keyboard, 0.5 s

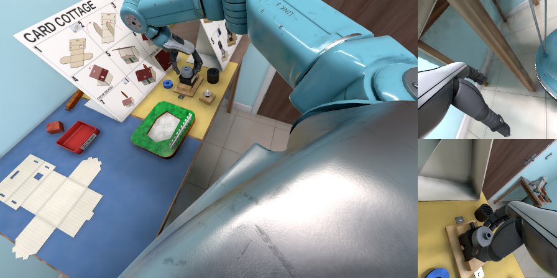R -86 379 502, 0 100 0, 98 0 20, 50, tips 15 14 124, 21 79 126, 4 79 125. L -247 728 -308, 0 100 0, 41 0 -91, 96, tips 15 12 123, 21 -106 124, 4 -106 125. Base. Camera 1235, 0 89 47, 100 0 0

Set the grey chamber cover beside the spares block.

R> x10 thumb 0 5 0 index 0 -6 0 middle 0 -5 0
